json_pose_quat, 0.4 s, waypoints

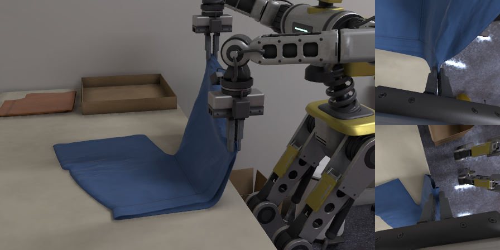R 366 -74 1032, -1 0 -100, -100 4 1, 10. L 448 350 919, 0 0 -100, -100 4 0, 5. Base. Camera 780 1190 1291, -24 -91 -34, -97 26 0
{"right": {"position": [0.366, -0.074, 1.032], "rotation": [0.003, 0.694, -0.720, -0.002], "gripper": 0.010}, "left": {"position": [0.448, 0.350, 0.919], "rotation": [0.001, 0.692, -0.722, -0.001], "gripper": 0.005}, "base": [0.000, 0.000, 0.000]}

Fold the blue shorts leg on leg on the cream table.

{"right": {"position": [0.424, -0.073, 1.048], "rotation": [0.001, 0.694, -0.720, 0.001], "gripper": 0.007}, "left": {"position": [0.478, 0.350, 0.929], "rotation": [0.000, 0.692, -0.722, -0.001], "gripper": 0.003}}
